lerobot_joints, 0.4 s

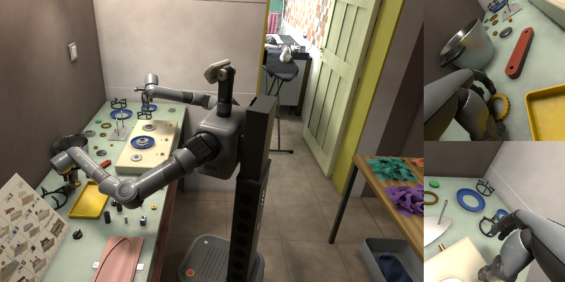R joints 49 58 -35 99 37 -102 80, 651 -342 981, 2 0 -100, 67 -74 1, 66, tips 17 6 124, 27 88 125, 6 88 125, -13 40 66. L joints 40 50 -27 79 78 -66 -30, 672 286 826, 0 -2 -100, -68 73 -1, 36, tips 17 -10 113, 27 -83 115, 6 -44 75, -13 -40 66. Torso joints 573. Base. Camera -317 1164 1762, 29 -82 -50, -93 -36 4
{"right_j1.pos": 49.4, "right_j2.pos": 58.1, "right_j3.pos": -34.8, "right_j4.pos": 98.7, "right_j5.pos": 37.2, "right_j6.pos": -101.6, "right_j7.pos": 80.1, "right_grip.pos": 68, "right_thumb_x.pos": 17.1, "right_thumb_y.pos": 5.8, "right_thumb_z.pos": 123.7, "right_index_x.pos": 27.3, "right_index_y.pos": 88.1, "right_index_z.pos": 125.0, "right_middle_x.pos": 5.6, "right_middle_y.pos": 87.7, "right_middle_z.pos": 124.9, "right_ring_x.pos": -13.1, "right_ring_y.pos": 40.1, "right_ring_z.pos": 66.4, "left_j1.pos": 39.8, "left_j2.pos": 50.1, "left_j3.pos": -26.7, "left_j4.pos": 79.0, "left_j5.pos": 78.3, "left_j6.pos": -66.3, "left_j7.pos": -29.8, "left_grip.pos": 38, "left_thumb_x.pos": 16.7, "left_thumb_y.pos": -10.4, "left_thumb_z.pos": 112.9, "left_index_x.pos": 27.1, "left_index_y.pos": -82.9, "left_index_z.pos": 114.9, "left_middle_x.pos": 5.6, "left_middle_y.pos": -44.0, "left_middle_z.pos": 75.1, "left_ring_x.pos": -13.1, "left_ring_y.pos": -40.1, "left_ring_z.pos": 66.4, "t1.pos": 573.0, "forward.pos": 0.0, "left.pos": 0.0, "turn_left.pos": 0.0}

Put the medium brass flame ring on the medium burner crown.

{"right_j1.pos": 49.4, "right_j2.pos": 58.1, "right_j3.pos": -34.8, "right_j4.pos": 98.7, "right_j5.pos": 37.3, "right_j6.pos": -101.7, "right_j7.pos": 80.1, "right_grip.pos": 69, "right_thumb_x.pos": 17.2, "right_thumb_y.pos": 5.6, "right_thumb_z.pos": 123.7, "right_index_x.pos": 27.6, "right_index_y.pos": 87.9, "right_index_z.pos": 125.0, "right_middle_x.pos": 5.6, "right_middle_y.pos": 87.9, "right_middle_z.pos": 124.9, "right_ring_x.pos": -13.1, "right_ring_y.pos": 40.1, "right_ring_z.pos": 66.5, "left_j1.pos": 39.0, "left_j2.pos": 50.1, "left_j3.pos": -26.6, "left_j4.pos": 79.4, "left_j5.pos": 78.2, "left_j6.pos": -65.5, "left_j7.pos": -30.0, "left_grip.pos": 30, "left_thumb_x.pos": 17.5, "left_thumb_y.pos": -16.4, "left_thumb_z.pos": 107.9, "left_index_x.pos": 27.0, "left_index_y.pos": -76.5, "left_index_z.pos": 109.0, "left_middle_x.pos": 5.6, "left_middle_y.pos": -44.0, "left_middle_z.pos": 75.2, "left_ring_x.pos": -13.2, "left_ring_y.pos": -40.1, "left_ring_z.pos": 66.5, "t1.pos": 572.6, "forward.pos": 0.0, "left.pos": 0.0, "turn_left.pos": 0.0}
